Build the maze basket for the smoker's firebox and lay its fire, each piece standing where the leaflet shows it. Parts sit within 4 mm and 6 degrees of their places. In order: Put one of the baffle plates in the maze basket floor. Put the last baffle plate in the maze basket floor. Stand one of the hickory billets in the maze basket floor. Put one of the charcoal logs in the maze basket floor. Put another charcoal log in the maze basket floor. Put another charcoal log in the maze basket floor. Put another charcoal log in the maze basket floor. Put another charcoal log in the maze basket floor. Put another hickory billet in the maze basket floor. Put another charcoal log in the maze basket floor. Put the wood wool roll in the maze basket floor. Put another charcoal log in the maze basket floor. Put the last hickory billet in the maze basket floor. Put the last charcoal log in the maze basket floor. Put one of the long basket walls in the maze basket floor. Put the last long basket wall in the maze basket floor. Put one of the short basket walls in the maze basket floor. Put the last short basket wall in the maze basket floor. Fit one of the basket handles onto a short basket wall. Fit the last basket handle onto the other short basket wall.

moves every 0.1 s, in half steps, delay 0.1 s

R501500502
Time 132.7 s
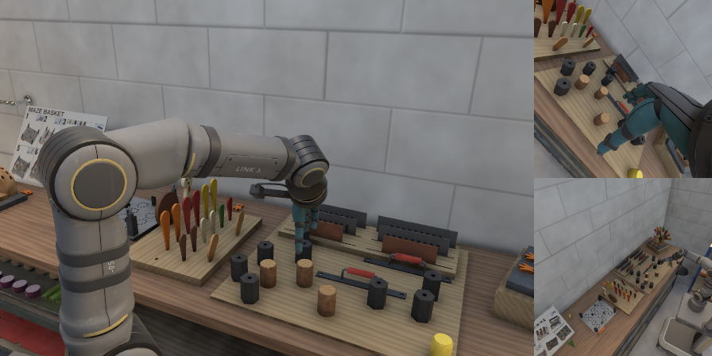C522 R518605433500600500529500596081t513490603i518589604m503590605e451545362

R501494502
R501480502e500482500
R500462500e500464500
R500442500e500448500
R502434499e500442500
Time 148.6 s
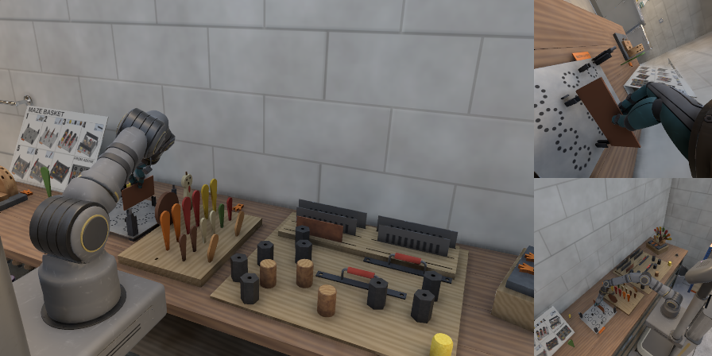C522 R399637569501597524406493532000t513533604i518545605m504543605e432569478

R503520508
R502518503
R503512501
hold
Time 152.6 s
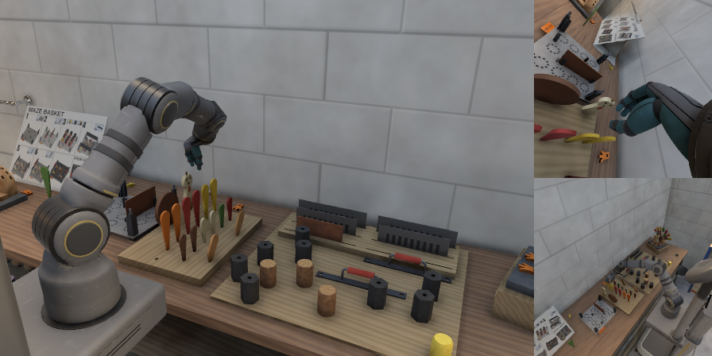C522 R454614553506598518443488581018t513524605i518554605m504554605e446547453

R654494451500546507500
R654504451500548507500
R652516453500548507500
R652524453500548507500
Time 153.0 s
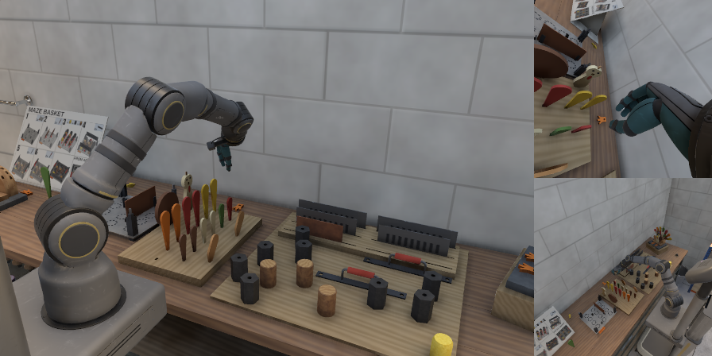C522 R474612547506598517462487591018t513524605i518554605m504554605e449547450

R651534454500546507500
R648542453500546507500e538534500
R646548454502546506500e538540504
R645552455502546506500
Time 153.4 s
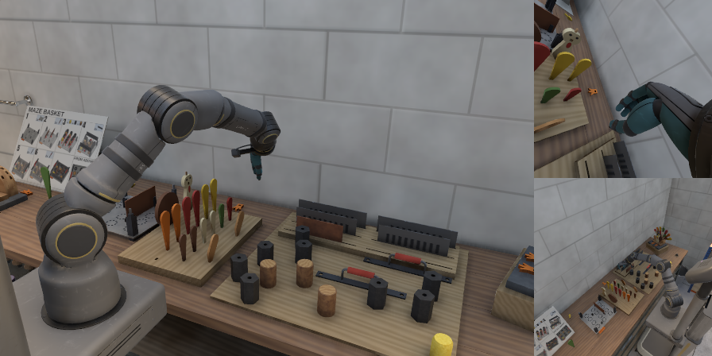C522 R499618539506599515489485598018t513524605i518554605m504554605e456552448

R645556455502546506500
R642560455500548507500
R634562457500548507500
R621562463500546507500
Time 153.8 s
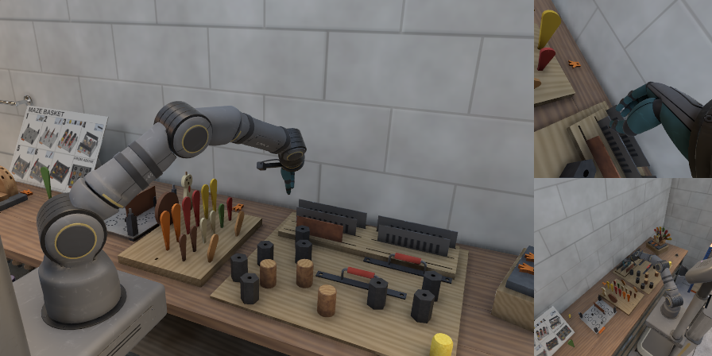C522 R519625533506599514511485598018t513524605i518554605m504554605e461559449

R598560471500542504500
R573556477500538504500
R544542486
R522524493500516500500
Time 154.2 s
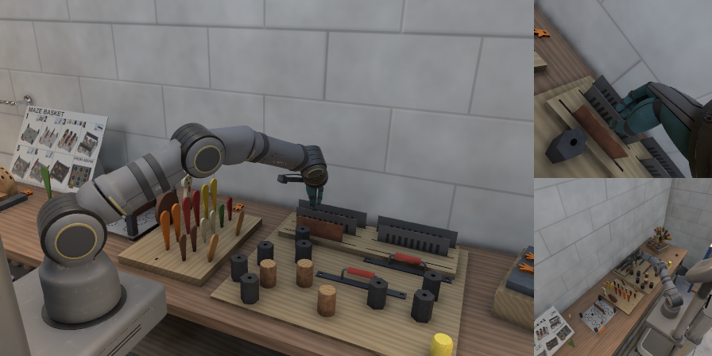C522 R536635527505599513535486593018t513524605i518554605m504554605e467571452

hold
hold
hold
hold
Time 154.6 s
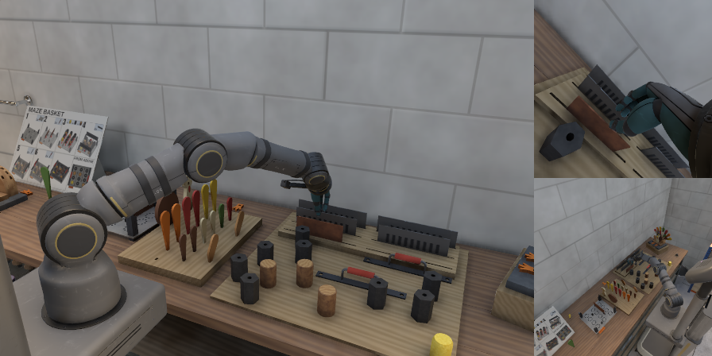C522 R538638527506599512540486591018t513524605i518554605m504554605e467571452

hold
hold
hold
R498500501
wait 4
R500514500501500502500
R500528500t500503500i500498500m500497500
R500544500t500506500i500496500m500495500
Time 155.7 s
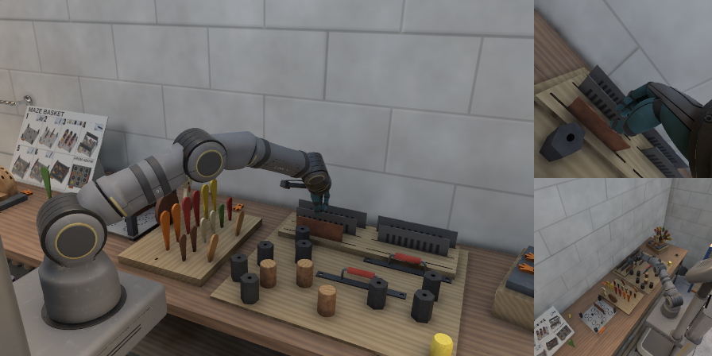C522 R538638527506599513540486591018t513524605i518554605m504554605e467572452

R500548500m500495500
R500544500t500505500i500496500m500495500
R500536500t500505500i500496500m500495500
Rt500505500i500496500m500495500
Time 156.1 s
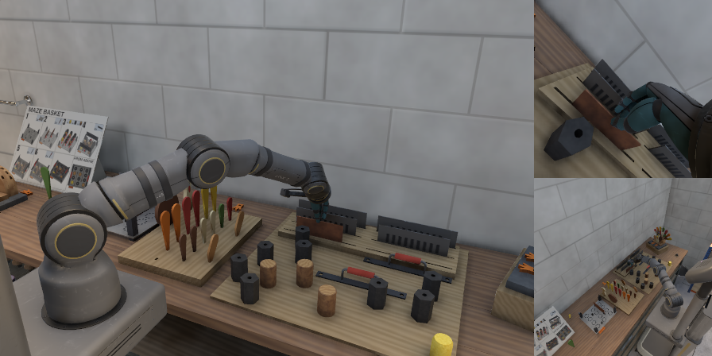C522 R538645527505599513540486591008t513530605i518551605m504549605e468575452

R500512500t500505500i500496500m500495500
Rt500501500i500496500m500499500
Rt500500499i500495500
Rt500504499i499499500m500497499
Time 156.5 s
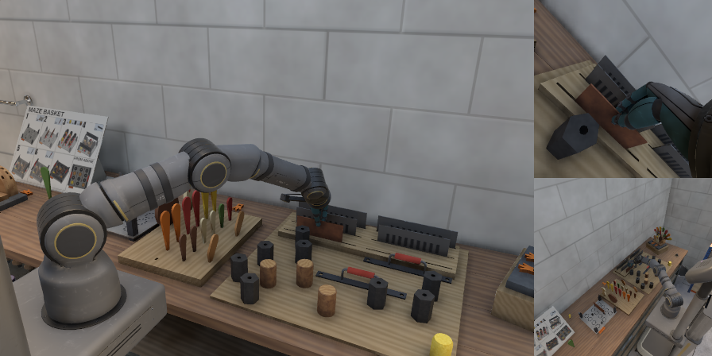C522 R538647527505599513540486591000t513533605i518546605m504545606e469577452

Rt500509497i499497498m500496498
Rt501514496i499495497m500495498
Rt501514495i499494497
R500498500m500495497
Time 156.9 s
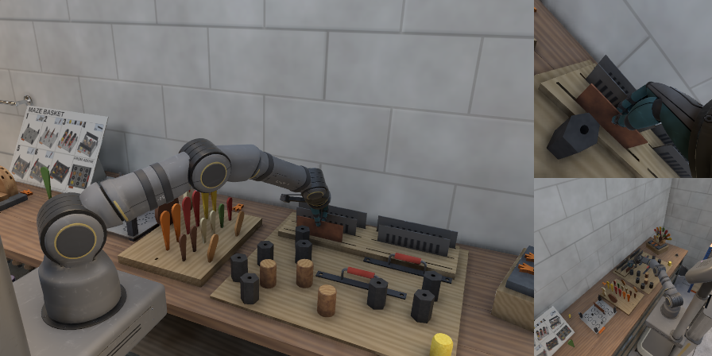C522 R538647527505599513540486591000t513534605i518546605m503545606e469577452

R500490500i500493497m501494497
R500478500
R500462500
R500448500
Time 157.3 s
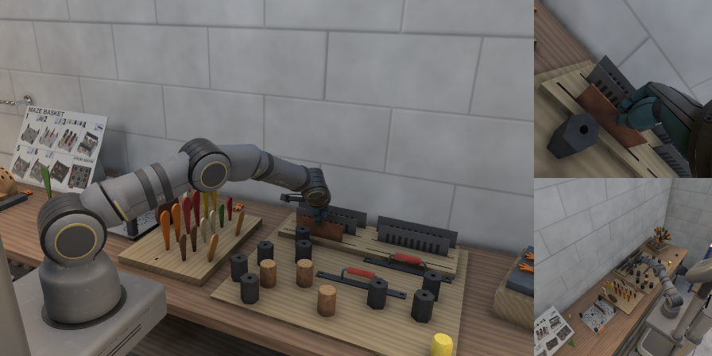C522 R538647527505599513540486591000t513535605i518546605m504545606e469576452

R500426500
R498406501
R488382503500496500500
R470370505500490500500
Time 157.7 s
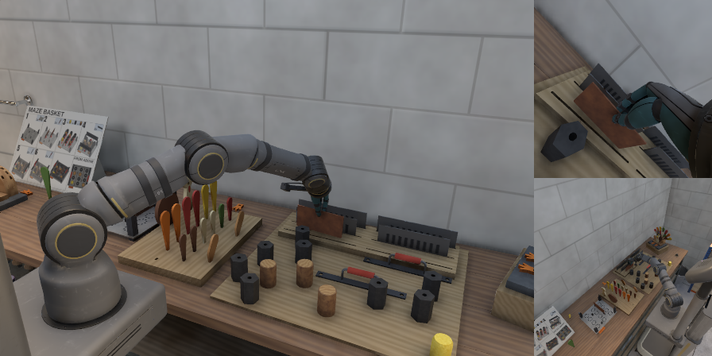C522 R538636527505599513540486591000t513535605i518546605m504545606e466569452

R439376513500480500500
R409392518499472498500
R383412525499464498500
R368428527499460498500
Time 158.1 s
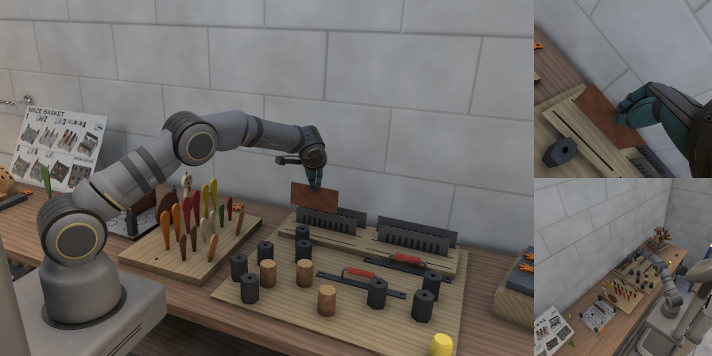C522 R531619529505599513533486593000t513535605i518546605m504545606e462561450

R360438530499458498500
R358444531500456500500
R357446532500456500500
R356448530498456501500
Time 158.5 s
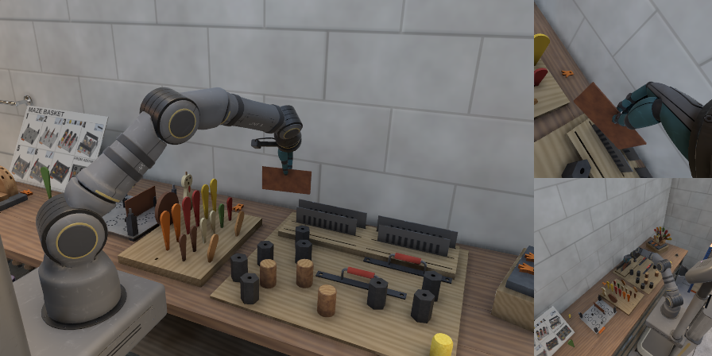C522 R508608534503599514510486599000t513535605i518546605m504545606e452548447

R356450530497458499500
R354456531499458498500
R352462533499458498500
R351472531499456498500
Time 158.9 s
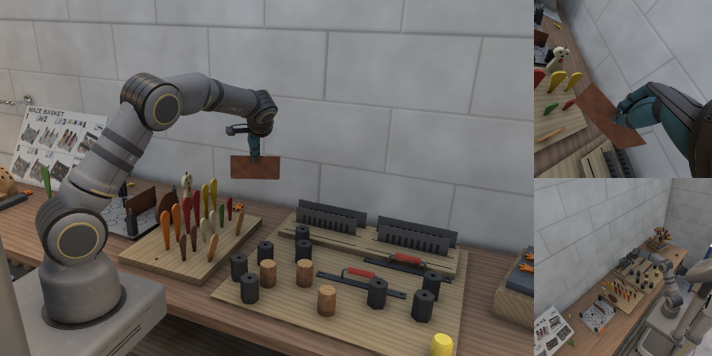C522 R486601539501599514488487598000t513535605i518546605m504545606e445542445

R350480532499456498500
R350490532500456500500
R350498532500458500500
R350508532498458501500
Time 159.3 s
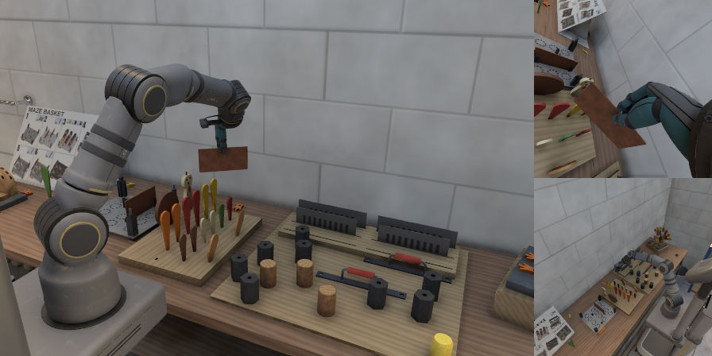C522 R464598544499599513466487593000t513535605i518546605m504545606e440540446

R351516531497458499500
R351526531499458498500
R354534531499458498500
R356540530500458500500
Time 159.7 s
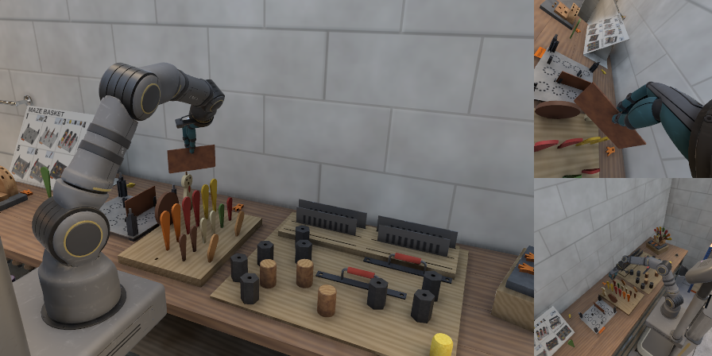C522 R441601549496599512446488583000t513535605i518546605m504545606e437541450

R358544531500458500500
R358548531500456500500
R358550531499456498500
R360550530499458498500
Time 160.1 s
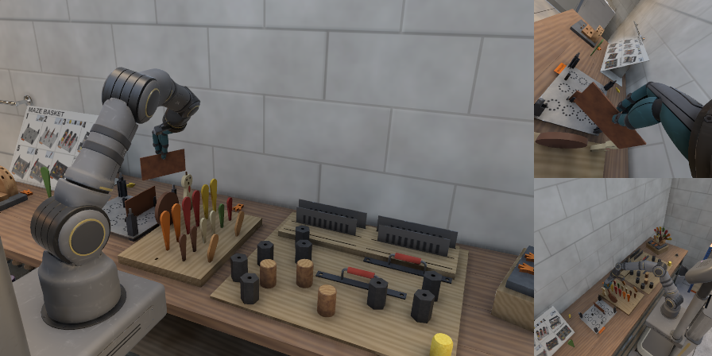C522 R419608553495599510429489569000t513535605i518546605m504545606e436545458

R366548528499458498500
R376544525500458500500
R395536522502462499500
R415530516502466499500
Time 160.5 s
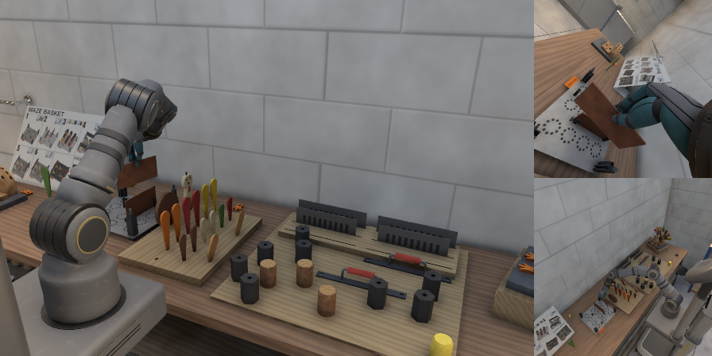C522 R399616558493599508415490552000t513535605i518546605m504545606e431553469

R444518509
R470510505500486500500
hold
hold
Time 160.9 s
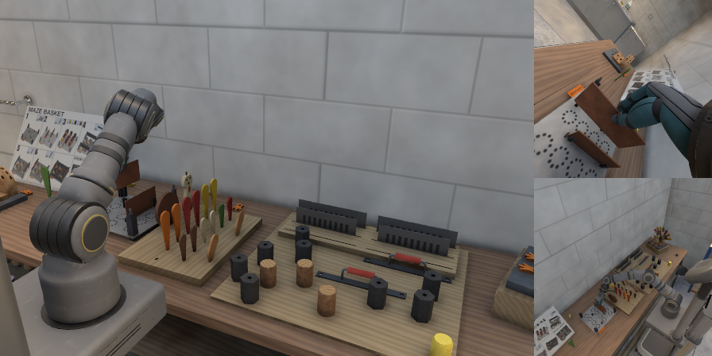C522 R390619560493599507409491541000t513535605i518546605m504545606e429558473

hold
hold
hold
hold
R503496498
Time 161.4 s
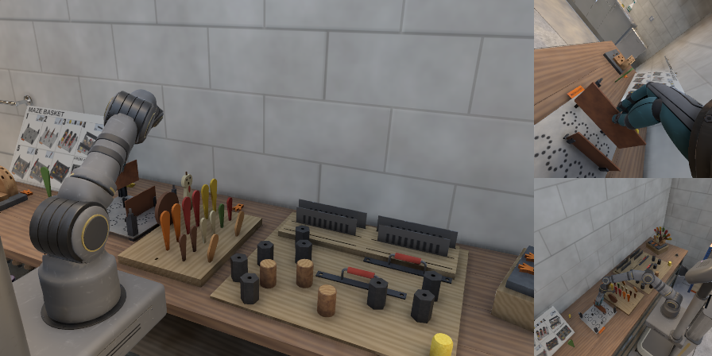C522 R389619560493599507409490540000t513535605i518546605m504545606e429558473

R503494498
hold
hold
hold
hold
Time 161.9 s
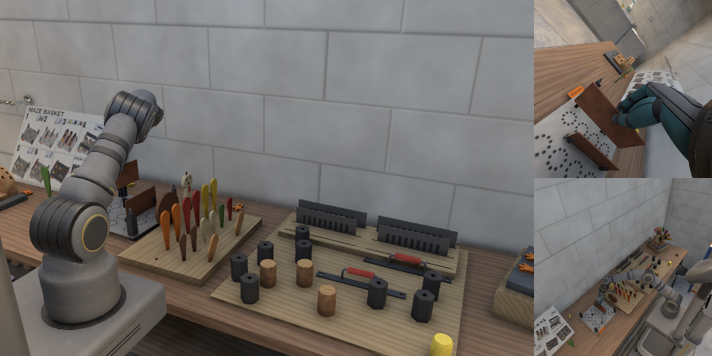C522 R390619560493599507409490540000t513535605i518546605m504545606e429558473

B500505500
B500517499
B500531499
B501539498
B501537499
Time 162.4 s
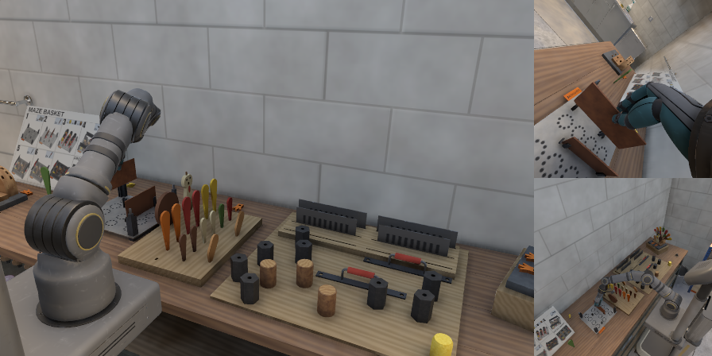C522 R383619563493599507409490540000t513535605i518546605m504545606e420558477

B500524499
hold
hold
hold
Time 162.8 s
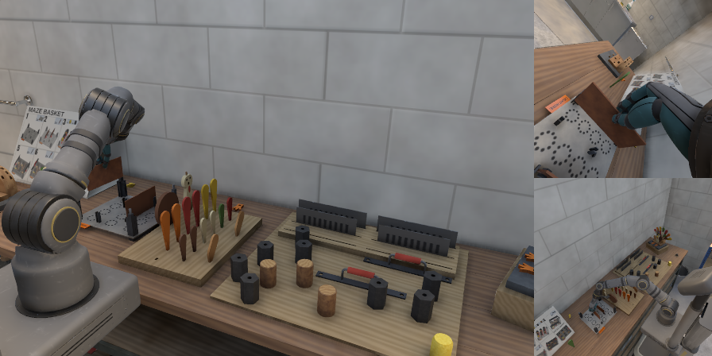C522 R376619567493599507409491541000t513535605i518546605m504545606e415557479

hold
hold
hold
R503500498
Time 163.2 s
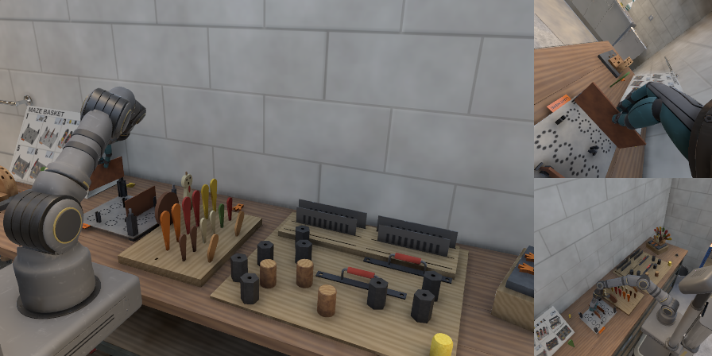C522 R376619566493599507409490541000t513535605i518546605m504545606e414558479

R504518500500498500500
R506540498
R506562501500496500500
R504576500499494498500t500511496
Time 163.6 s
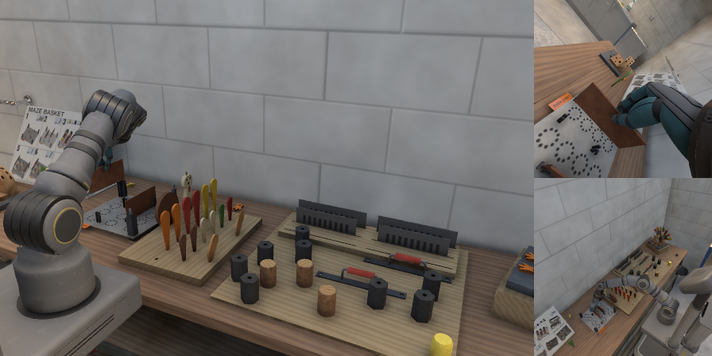C522 R376624566493599507409491540000t513535605i518546605m504545606e415559480

R503576501499494498500
R502566499499494498500
R502544499
R502524499500498500500
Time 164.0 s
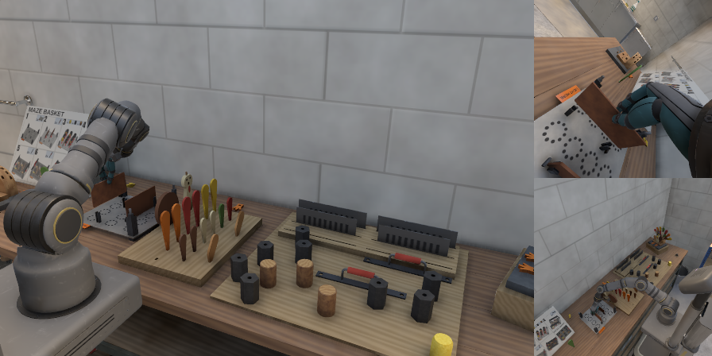C522 R376634567493600506407492537000t513534605i518546605m504545606e416565483

hold
hold
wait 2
R502504499
R502512499500498500500
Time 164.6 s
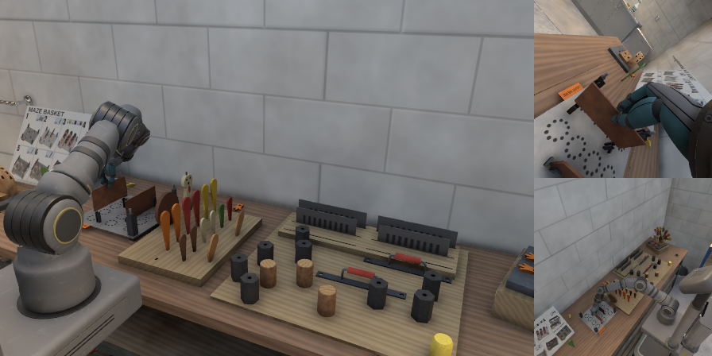C522 R376636567493600506407491537000t513534605i518546605m504545606e416566484

R502520499
R501524497
hold
hold
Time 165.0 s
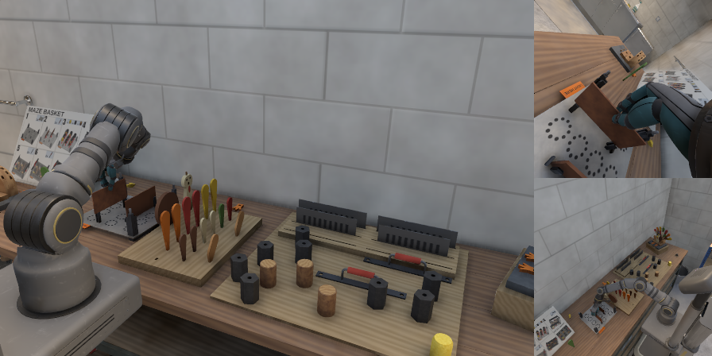C522 R376639567493600506407492536000t513534605i518546605m504545606e416568485

R502502499
hold
hold
hold
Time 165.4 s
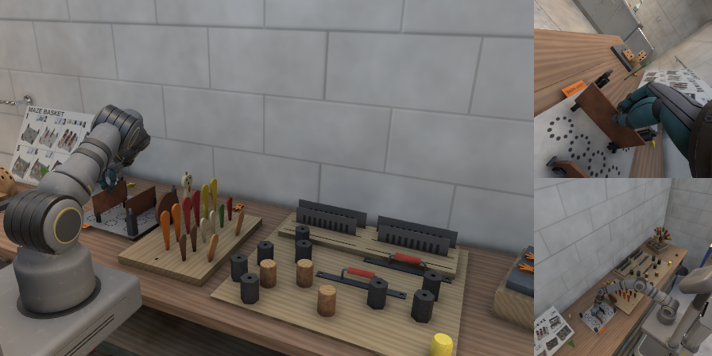C522 R376640566493600506407492536000t513534605i518546605m504545606e416568485

R500508500
R501518502499502498500
R501528502
R503530501
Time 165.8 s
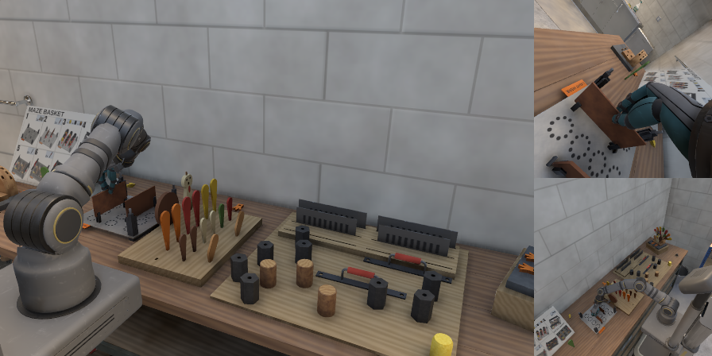C522 R376641567493600506407492536000t513534605i518546605m504545606e416568485

R502524499
R501518497t500509497i499495498m500496498
R501510497t500503499i500498499m500499499
Rt500499500i500501500m500501500
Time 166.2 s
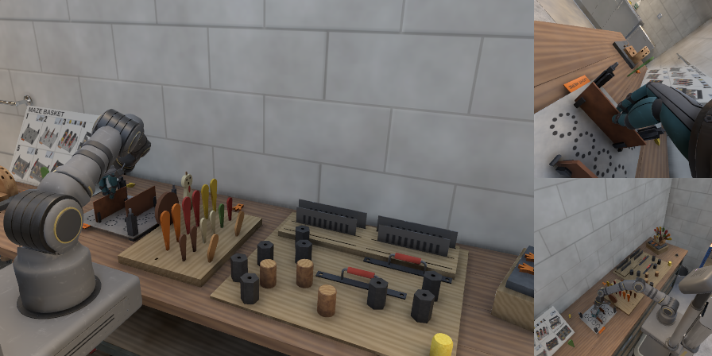C522 R376646567494600505407493537000t513534605i518546605m504545606e416571486

Rt500499500i500501500m500501500
Rt500498500i500502500m500502500
Rt500498500i500502500m500503500
Rt500494500i500506500m500506500
hold
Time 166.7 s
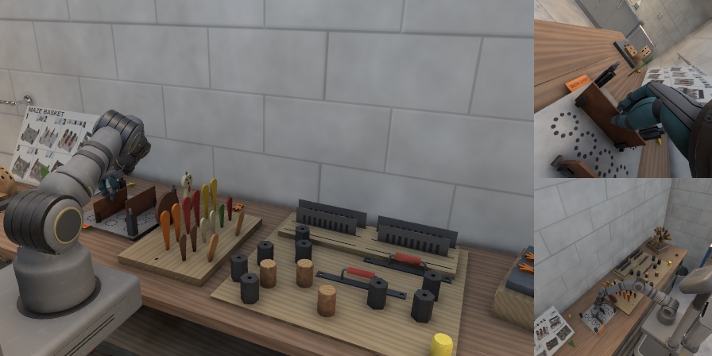C522 R376646567494600505407493537005t513531605i518549605m504548606e416571486

Ri500503500
hold
hold
Rm499501499
hold
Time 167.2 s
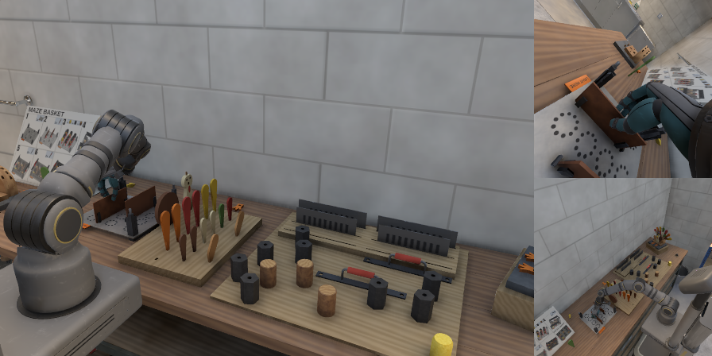C522 R376646567494600505407493537014t513526605i518553605m503553605e416571486

Rt499499500
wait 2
R502476499
R505452497500502500500t500498499i500503500m500502500
R520424487500512500500t500492499i500508500m500508500
R539412472498526501500t500487499i499513500m500513500
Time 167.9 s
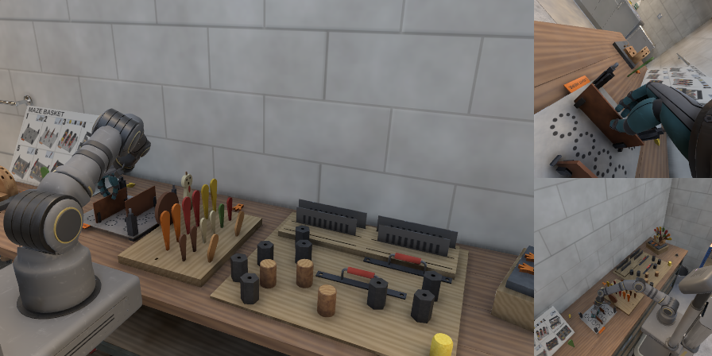C522 R376643567494600505407493537017t512525604i518554605m503554605e416568485

R565416454499538503500t500483500i499517500m500517500
R584430439499548503500
R599446428497552502500i500507500
R604456422497554502500
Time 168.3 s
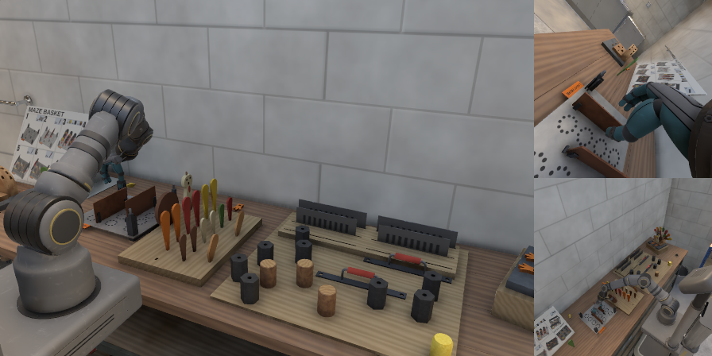C522 R385630560494600507416491554050t512509604i517571605m503571605e422552472

R606460421496554500500
R606462421497556502500
R609464421496556500500
R607464422497556502500
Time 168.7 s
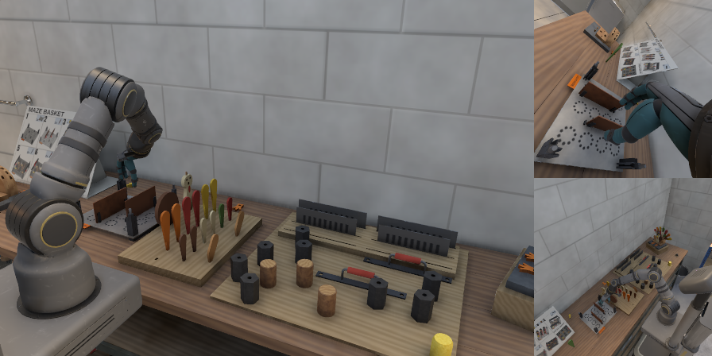C522 R399625550495600507433492573053t512507604i518572605m503572605e423543461

R609464421496554500500
R607464422497554502500
R607464422496554500500
R607466422498556501500
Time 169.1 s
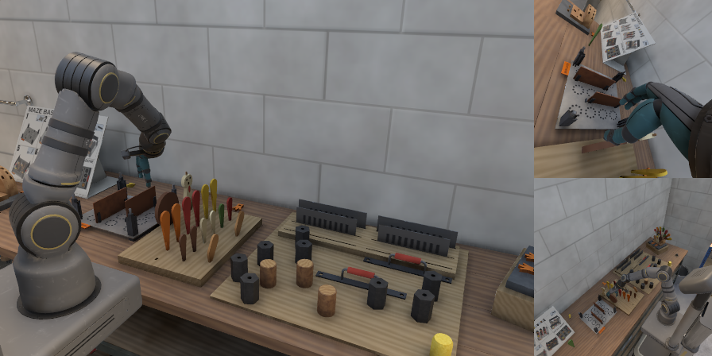C522 R418619537496600507460492591053t512507604i518572605m503572605e417533444

R607466422497556499500
R609470421498556501500
R609472421497554502500
R609478421497554502500
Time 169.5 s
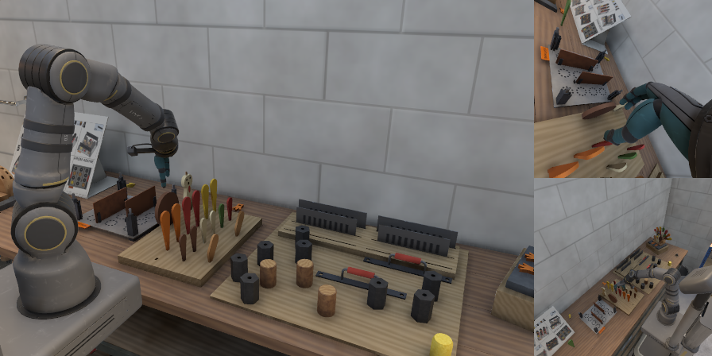C522 R434614525498600507488493599053t512507604i518572605m503572605e408530436

R610482420497554502500
R610488420496556500500
R610494420497556499500
R611500422497556499500
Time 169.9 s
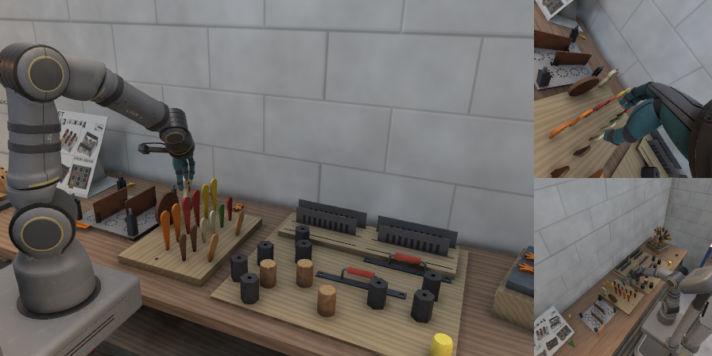C522 R450611513498600506517494598053t512507604i518572605m503572605e403529432

R613504421498556501500
R610510420497556502500
R610514420497556502500
R610520420498554501500
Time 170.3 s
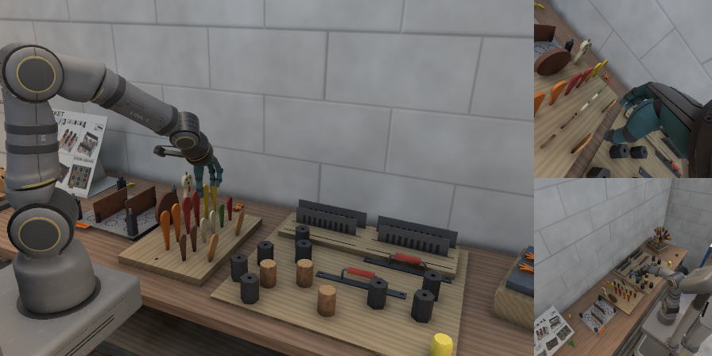C522 R467612501499600505545496589053t512507604i518572605m503572605e404529432

R610526423497554499500
R609530421497554499500
R607534422497556499500
R607534422497556499500
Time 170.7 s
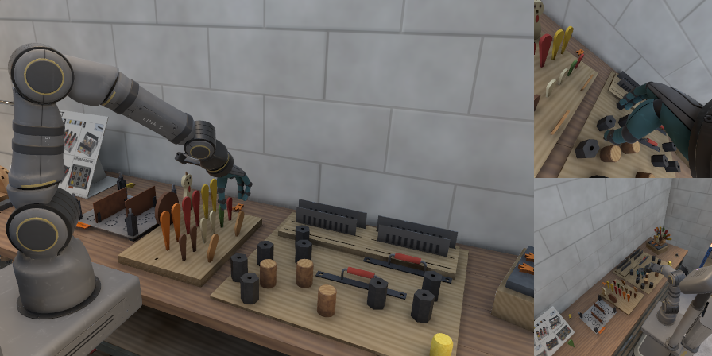C522 R483616489500600504568497573053t512507604i518572605m503572605e411530432

R606536425498556501500
R606536425498556501500
R608538424498556501500
R605538423496556500500
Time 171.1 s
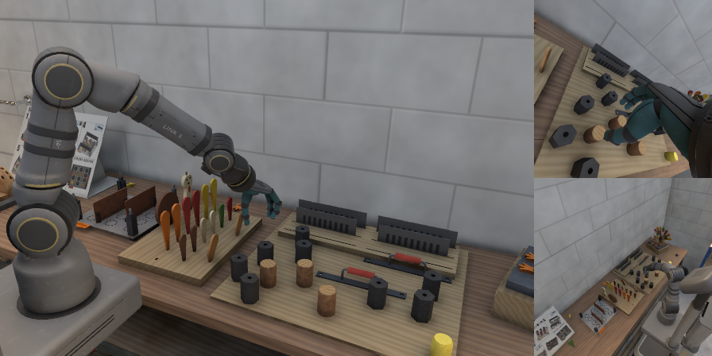C522 R499621477500600503586498550053t512507604i518572605m503572605e420532434

R608538424496554500500
R606538425496554500500
R606540425497556499500
R603544427497556499500
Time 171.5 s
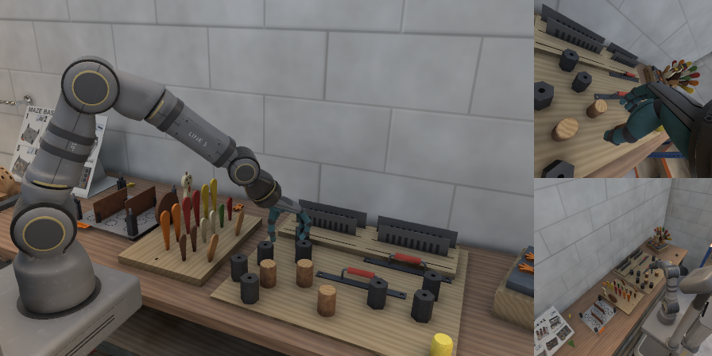C522 R515627465499600502597500524053t512507604i518572605m503572605e429537440

R596546431497556499500
R584550439497554499500
R567554453497552499500
R550556466497548499500
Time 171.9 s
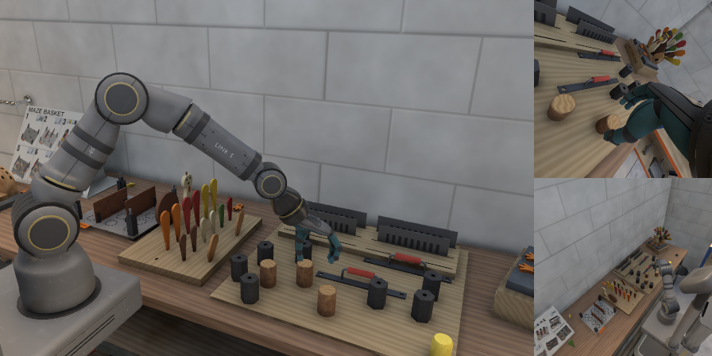C522 R530634455499600501600501495053t512507604i518572605m503572605e439546449

R530542481497534499500
hold
hold
hold
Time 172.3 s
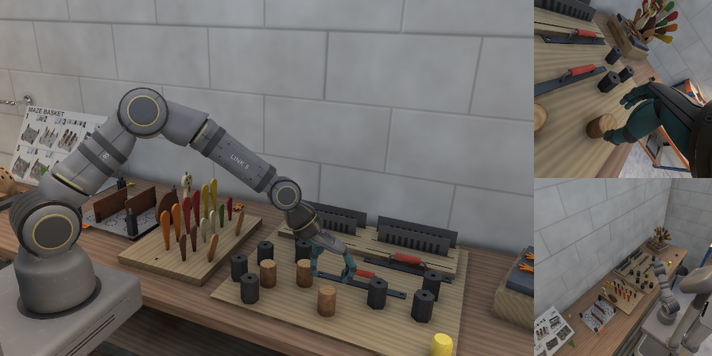C522 R535640451499600500597501477053t512507604i518572605m503572605e442552455

hold
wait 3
R498502501
hold
hold
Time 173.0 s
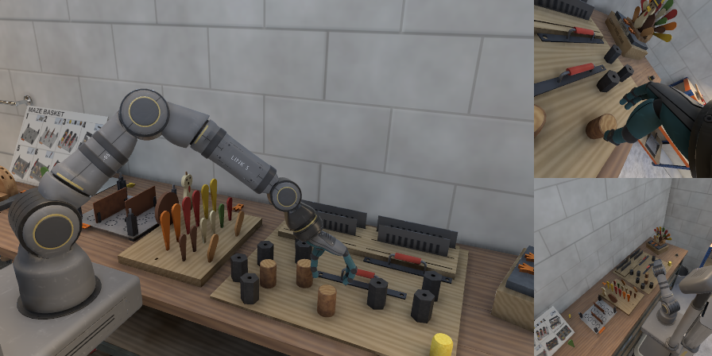C522 R535640451499600500597500477053t512507604i518572605m503572605e442552455

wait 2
R497512499
R495526496499502498500
R495538496
R496542498t500504500i500497500m500497500
